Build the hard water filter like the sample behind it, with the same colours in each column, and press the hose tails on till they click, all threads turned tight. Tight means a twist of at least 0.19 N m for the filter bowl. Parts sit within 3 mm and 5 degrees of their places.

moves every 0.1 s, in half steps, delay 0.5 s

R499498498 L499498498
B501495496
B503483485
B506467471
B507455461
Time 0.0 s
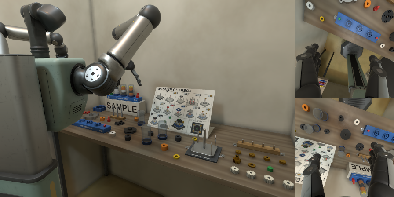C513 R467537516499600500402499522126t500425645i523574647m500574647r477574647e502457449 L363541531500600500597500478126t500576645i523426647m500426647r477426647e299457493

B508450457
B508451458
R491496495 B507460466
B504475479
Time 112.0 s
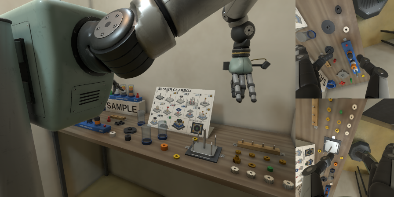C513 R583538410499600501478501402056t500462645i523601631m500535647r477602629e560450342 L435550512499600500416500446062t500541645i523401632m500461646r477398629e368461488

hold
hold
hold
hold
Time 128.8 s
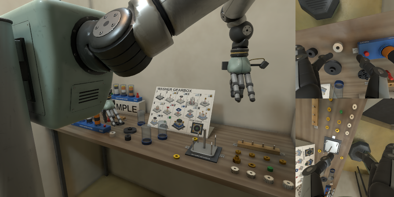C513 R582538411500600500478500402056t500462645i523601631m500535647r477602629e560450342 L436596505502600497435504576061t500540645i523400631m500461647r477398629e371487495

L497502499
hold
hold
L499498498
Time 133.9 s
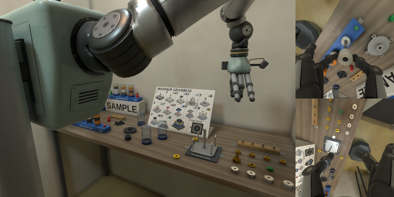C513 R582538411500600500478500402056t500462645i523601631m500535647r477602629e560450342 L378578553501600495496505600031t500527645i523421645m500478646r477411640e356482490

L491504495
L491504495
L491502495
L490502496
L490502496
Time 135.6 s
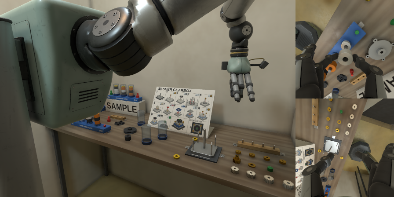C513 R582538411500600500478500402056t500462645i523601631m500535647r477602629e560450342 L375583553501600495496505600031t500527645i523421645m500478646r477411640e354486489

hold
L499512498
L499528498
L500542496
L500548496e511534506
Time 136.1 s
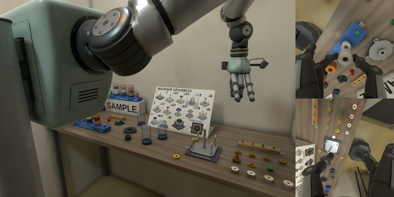C513 R582538411500600500478500402056t500462645i523601631m500535647r477602629e560450342 L375584553500600495496505600031t500527645i523421645m500478646r477411640e354486490

L498542496
L498528496
L500512496
L498502496
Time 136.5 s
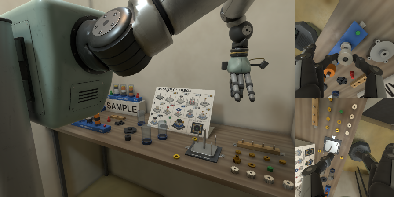C513 R582538411500600500478500402056t500462645i523601631m500535647r477602629e560450342 L375588553500600495496505600031t500527645i523421645m500478646r477411640e355488490

L499498498
hold
Lt500490497i500501500m500515495
Lt500497499m500505499
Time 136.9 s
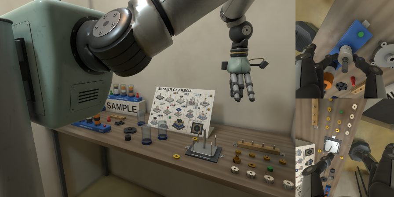C513 R582538411500600500478500402056t500462645i523601631m500535647r477602629e560450342 L375597552500600495496505600031t500527645i523421645m500478646r477411640e356493491

L499498498500498500500t500501500i500499500m500499500
Li500499500
Lt500501500
Lt500501500m500500499
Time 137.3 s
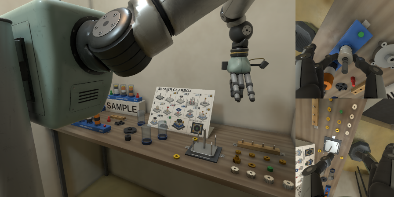C513 R582538411500600500478500402056t500462645i523601631m500535647r477602629e560450342 L375597553500600495496505600031t500527645i523422645m500478646r477411640e356494491

Lt500503500m500498500
Lt500508500i500492496m500491500r500495497
Lt500511500i500486492m500488500r500494496
Lt500508500i500486492
Lt500504500i500488492r500491493
L501496497t500500501i500491493m500498500r500491493
L500476496t500503500m500497500r500495495
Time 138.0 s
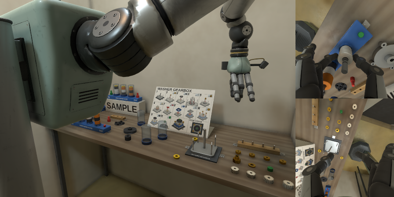C513 R582538411500600500478500402056t500462645i523601631m500535647r477602629e560450342 L375597553501600495495505600036t500529645i523421645m500476646r477411640e356494491

L500452496i500496497m500497500r500496496
L504426494i500496497r500496496
L511410489r500496496
L530414474i500497497
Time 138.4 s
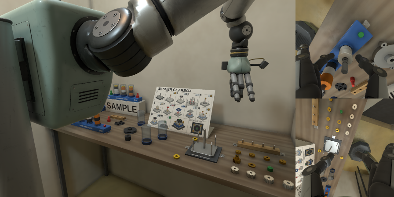C513 R582538411500600500478500402056t500462645i523601631m500535647r477602629e560450342 L375597553501600495495505600056t500538645i523406636m500464646r477405636e356494491

L551428461i500497497
L570456449
L581486440i500496496
L586506436e513496505
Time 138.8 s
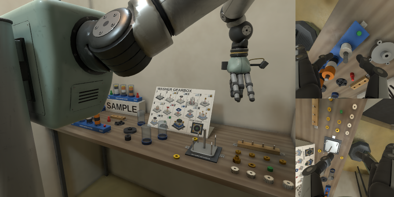C513 R582538411500600500478500402056t500462645i523601631m500535647r477602629e560450342 L375588552501600496495505600061t500540645i523401632m500462646r477402633e354489490

L585516438r500496496e521496509
L585518438
L582516437
L584516437
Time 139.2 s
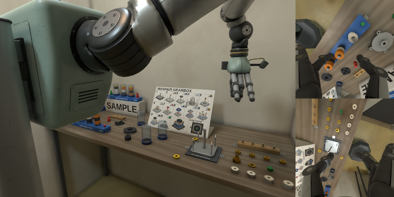C513 R582538411500600500478500402056t500462645i523601631m500535647r477602629e560450342 L385573545500600496495504600062t500541645i523400632m500461646r477402633e349484487

L584518437
L585518438r500496497
L587518438e558500519
L584516437
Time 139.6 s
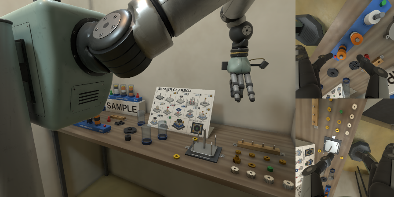C513 R582538411500600500478500402056t500462645i523601631m500535647r477602629e560450342 L404575532500600496495504600062t500541645i523400632m500461646r477403634e352483488

L584516437r500496496
L584516437
L582518437r500496497
L583520439r500497498e584510508
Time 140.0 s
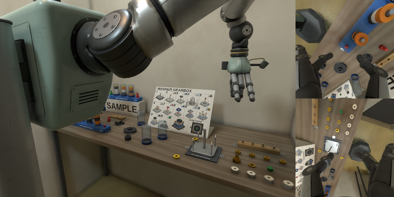C513 R582538411500600500478500402056t500462645i523601631m500535647r477602629e560450342 L423579518500600496495504600062t500541645i523400632m500461646r477402634e360485492

L581526440499502498500r500497497e584512504
L573542446
L562556452r500498498
L541556468
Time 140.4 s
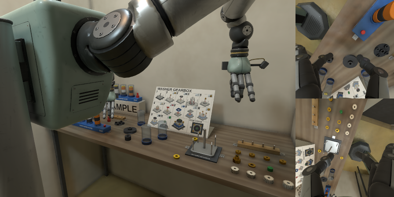C513 R582538411500600500478500402056t500462645i523601631m500535647r477602629e560450342 L441583505500600496495504600062t500541645i523400632m500461646r477401632e375486495

L517552484
L502530495
L497510499
hold
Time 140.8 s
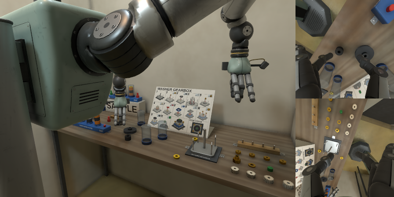C513 R582538411500600500478500402056t500462645i523601631m500535647r477602629e560451342 L457589493500600495496505600062t500541645i523400632m500461646r477399631e392490496

hold
hold
hold
L496498500
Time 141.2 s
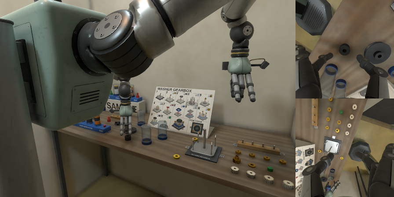C513 R582538411499600500478500402056t500462645i523601631m500535647r477602629e560450342 L465601487500600495496505600062t500541645i523400632m500461646r477399631e400496496

L494498500
hold
hold
hold
L501512497t500497500i500497497m500503500r500499499
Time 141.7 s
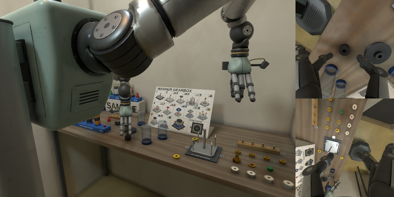C513 R582538411499600500478500402056t500462645i523601631m500535647r477602629e560450342 L465601487500600495496505600062t500541645i523400632m500461646r477399630e400497496

L504528494t500495500m500505500
L502542495
L501546497t500495500i500497497m500505500r500498498
L497542499t500495500m500505500
L497528499t500495500m500505500
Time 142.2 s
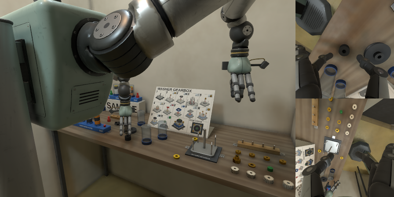C513 R582538411500600500478500402056t500462645i523601631m500535647r477602629e560450342 L465601488500600495496505600062t500541645i523400632m500461646r477399630e399497496

L497514499t500495500m500505500
Lt500495500m500505500
Lm500505500
Lt500495500m500505500
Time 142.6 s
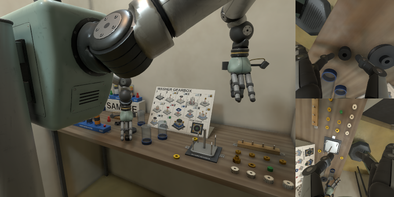C513 R582538411500600500478500402056t500462645i523601631m500535647r477602629e560450342 L466609487500600495496505600053t500537645i523401632m500466646r477400631e402502495

Lt500495500m500505500
Lm500505500
Lt500495500m500505500
L498498494t500499500m500501500
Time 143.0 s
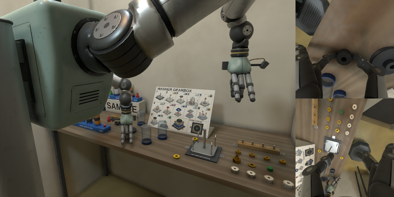C513 R582538411500600500478500402056t500462645i523601631m500535647r477602629e560450342 L466613487500600496496504600044t500533645i523401633m500471647r477400632e403504495

L498474496t500494499i500498498m500508498r500499499e503482501
L497446499t500489497i500501501m500515494r500502502e495464504
L490416506t500487496i500504503m500520492r500505504
L479404511i500505504m500518493r500507505
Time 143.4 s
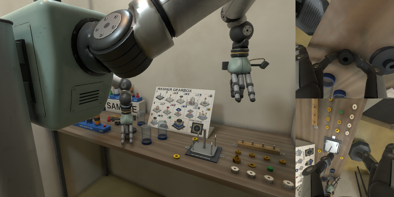C513 R582538411500600500478500402056t500462645i523601631m500535647r477602629e560450342 L466613487500600496496504600035t500530645i523401633m500477647r477400632e403504495

L461406527t500486496i500506504m500519493r500507505
L442424542i500506504r500507505
L426442557i500505503r500507504
L419462560i500506504r500506504e431472496
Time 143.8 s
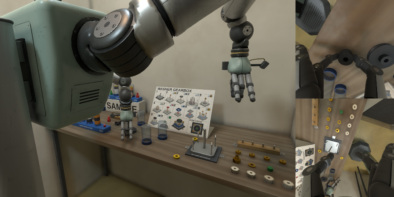C513 R582538411499600500478500402056t500462645i523601631m500535647r477602629e560450342 L466606487500600495496505600032t500528645i523403634m500479646r477402633e402500495

L414474564i500506504
L414478564i500505503r500505502
L413482562i500502501r500502501
L412480565r500502501
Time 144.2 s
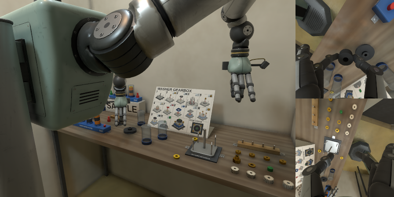C513 R582538411499600500478500402056t500462645i523601631m500535647r477602629e560450341 L456587494501600496496504600031t500528645i523410639m500479646r477410639e390489496

L412480565i500501500r500503501
L413480562
L415482562i500502501e467490488
L412480563i500503501r500503501
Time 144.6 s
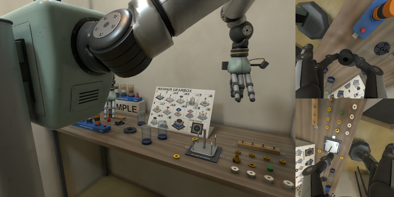C513 R582538411500600500478500402056t500462645i523601631m500535647r477602629e560450342 L438581509501600495496505600031t500528645i523416643m500479646r477417643e373485495

L415478562
L415480562
L414480564i500503501
L414482564
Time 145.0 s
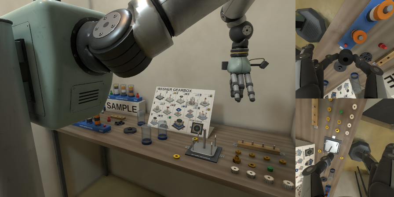C513 R582538411500600500478500402056t500462645i523601631m500535647r477602629e560450342 L419578523501600495496505600031t500528645i523417643m500479646r477420644e360484492

L415492562
L418504558
L443522539
L468534522
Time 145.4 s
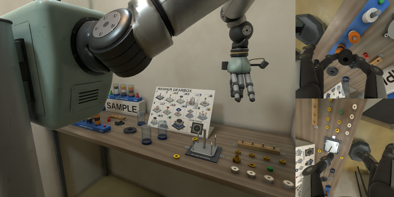C513 R582538411500600500478500402056t500462645i523601631m500535647r477602629e560450342 L400573538501600495496505600031t500528645i523420644m500479646r477422645e353483489

L488524507
L497506499
L500496496503500501500
L500496496
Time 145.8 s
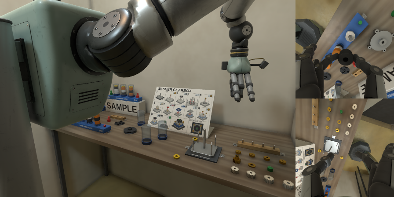C513 R582538411500600500478500402056t500462645i523601631m500535647r477602629e560450342 L382573551501600495496505600031t500528645i523422645m500479646r477422645e354484489

hold
hold
hold
L501498497
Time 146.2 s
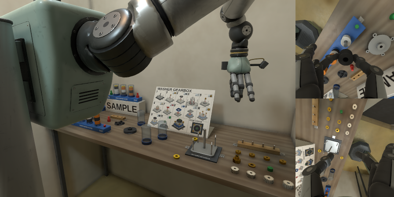C513 R582538411500600500478500402056t500462645i523601631m500535647r477602629e560450342 L380578553501600495496505600031t500528645i523422645m500479646r477422645e356486490

L502498495
hold
hold
hold
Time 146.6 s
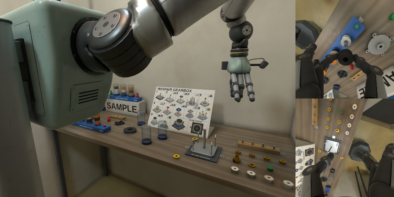C513 R582538411500600500478500402056t500462645i523601631m500535647r477602629e560450342 L380578553500600496496504600031t500528645i523422645m500479646r477422645e355486490

hold
hold
hold
hold
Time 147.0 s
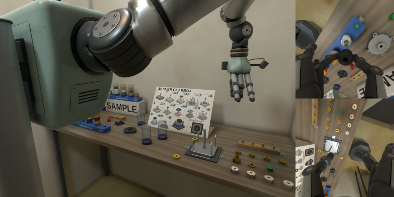C513 R582538411500600500478500402056t500462645i523601631m500535647r477602629e560450342 L380578553500600496496504600031t500528645i523422645m500479646r477422645e355486490

hold
L498498496
L494500496e510492502
L490502498e505496502
L490500496
L489502494
L490502496
L490502496
L490502496
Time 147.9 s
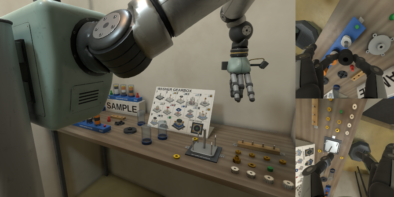C513 R582538411500600500478500402056t500462645i523601631m500535647r477602629e560450342 L379579553500600495496505600031t500528645i523422645m500479646r477422645e355485490

L490502496
L490500496
L492502497
L495504498
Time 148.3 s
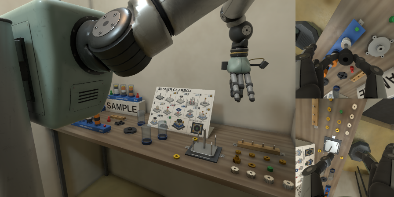C513 R582538411500600500478500402056t500462645i523601631m500535647r477602629e560450342 L377579553500600496496504600031t500528645i523422645m500479646r477422645e354486490

L497506497
L501506497
L501504497
L501504497
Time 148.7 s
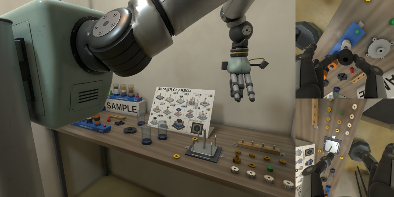C513 R582538411500600500478500402056t500462645i523601631m500535647r477602629e560450342 L375580552500600495496505600031t500528645i523422645m500479646r477422645e353486489

L500506496
L500506496
L498502496
hold
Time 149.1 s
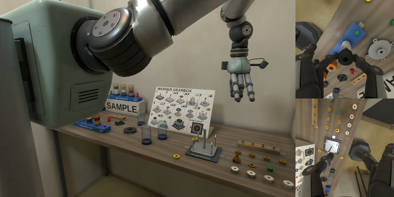C513 R582538411500600500478500402056t500462645i523601631m500535647r477602629e560450342 L374582553500600495496505600031t500528645i523422645m500479646r477422645e353487489

L499498498
hold
hold
L500512496
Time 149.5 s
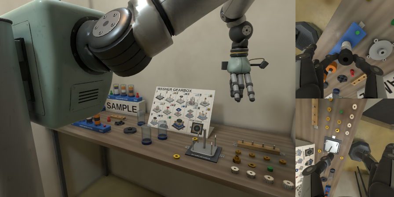C513 R582538411500600500478500402056t500462645i523601631m500535647r477602629e560450342 L375584552500600495496505600031t500528645i523422645m500479646r477422645e353488489

L500528496
L499530498
L499526498
L500516496
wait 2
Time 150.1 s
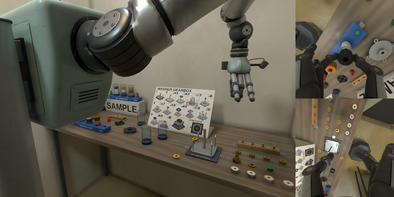C513 R582538411500600500478500402056t500462645i523601631m500535647r477602629e560450342 L374585552500600495496505600031t500528645i523422645m500479646r477422645e353488489

hold
hold
Lt500493498m500509497
L499498498500498500500t500501500m500501500
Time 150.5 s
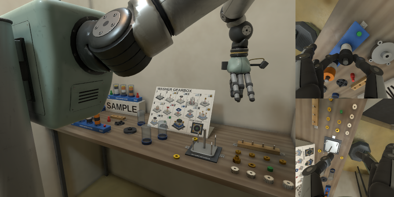C513 R582538411500600500478500402056t500462645i523601631m500535647r477602629e560450342 L374591552500600495496505600031t500528645i523422645m500479646r477422645e354491490

Lm500499500
Lt500501500
Lt500501500
Lt500501500m500499500
Lt500505500i500498499m500495500r500498499
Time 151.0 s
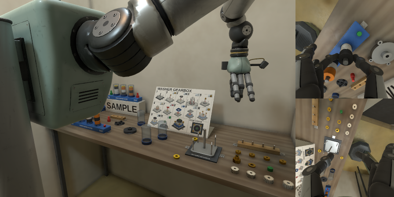C513 R582538411500600500478500402056t500462645i523601631m500535647r477602629e560450342 L374591552500600495496505600032t500528645i523422645m500479646r477422645e354491490

Lt500510500i500488494m500487500r500488494
Li500483491r500483491
Lt500506500i500486492r500486492
Lt500501500i500487491r500487491
Li500491492r500491493
Rt500496502m500505501 Li500493494r500493494
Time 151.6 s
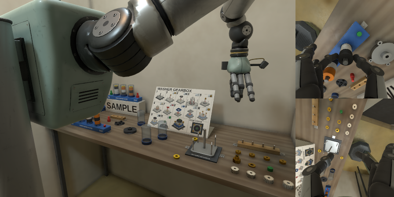C513 R582538411500600500478500402056t500462645i523601631m500535647r477602629e560450342 L374591552501600495495505600038t500531645i523422645m500476646r477422645e354491490

Rt500484504m500517503 Li500497497
Rt500471503m500529502 Li500496496r500498498
Rt500468499m500532499 Li500496496r500497497
Rm500523497
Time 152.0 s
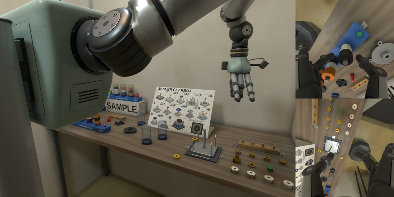C513 R582538411500600500478500402056t500462645i523601631m500535647r477602629e560450342 L374591552500600495495505600057t500539645i523405636m500464646r477405635e354491490

Rt500486496
Rt500493498
Lr500496496
R497502497t500500499m500499500 L501494497
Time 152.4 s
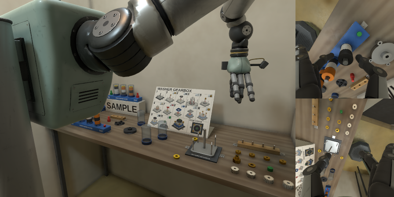C513 R582538411500600500478500402085t500449648i523601631m500551650r477602629e560450342 L374591552501600495495505600056t500538645i523401633m500464646r477400632e354491490

R483516505t500505500m500495500 L501476497r500497498
R466536512t500508500m500492500 L505452496
R448556520t500510500m500490500e516534523 L525436487500504500500
R435568527t500510499m500490499e518540532 L550430479500510500500i500496496
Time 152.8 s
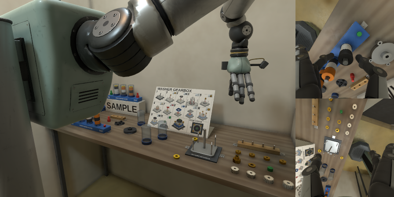C513 R582538411500600500478500402126t500426646i523601631m500573647r477602629e560450342 L374591552500600495495505600056t500538645i523401633m500464646r477400632e354491490

R430576529500500500500t500509499m500490499e517544541 L573428472500514500500
R430574529t500507499m500490499e515546546 L584436467500514500500e518466506
R432574529t500506500m500490500 L586442466502514499500e524464505
R430574529t500506500m500489500e507542558 L588442467502514499500i500496496e533458506
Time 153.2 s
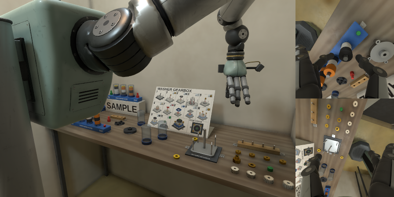C513 R578542413500600500478500402121t500430645i523601631m500568647r477602629e561451343 L375586552501600496495504600056t500538645i523401633m500464646r477399630e353489489

R429572528500500500500t500507500m500488497e506550560 L588444467500516500500e542458508
R429572528t500508500m500488492 L586444466500516500500e548454506
R430576529t500509500m500489488 L590442467502516499500e549452503
R432576529t500509498m500490487 L588444467502514499500i500496496e555450501
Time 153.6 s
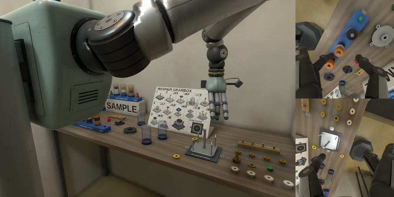C513 R563558420500600499478499402098t500440645i523601631m500556646r477602629e564461350 L389571547500600496504504600056t500538645i523402633m500464646r477398629e353482489

R435580525t500509495m500496493 L587444465502514499500e561452500
R444586521t500509492m500497496 L587442465500516500500e564452497
R459590515500500500500t500509489 L587444465500516500500i500493494e569452493
R466596512t500508489e487584542 L587444465502514499500e570456490
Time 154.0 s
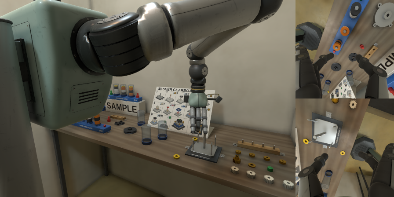C513 R548575427500600499478499402076t500447645i523601631m500541643r477602629e565470363 L408559540500600498516502599056t500538645i523402633m500464646r477397629e360472489

R479584507t500503494e493582525 L573454472502512499500i500496496e561464490
R493560499t500502496 L552464478499510498500e549468488
R497532497t500501498 L527478487e531480491
Rt500500502i500501499m500498499 Li500497497
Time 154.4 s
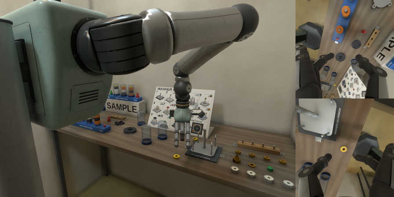C513 R534593433500600498478498403056t500458641i523601631m500532632r477602629e562480379 L427547533499600499527501596056t500538645i523402633m500464646r477397629e371462489

R497498499t500502503i500499500m500493498r500497503 Li500496496
Rt500501499i500502498m500501500r500501500 L497500499i500496496
Ri500504497m500502501
Ri500503498r500501499
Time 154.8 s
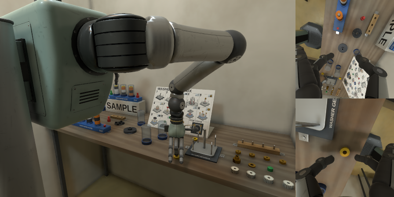C513 R529611435500600498478498403048t500465631i523601631m500531631r477602629e560495385 L443537528499600500536500593056t500538645i523399631m500464646r477397629e383452486

R503498497i500503497
R503498497i500501499
Ri500502498r500502498 Li500496496
hold
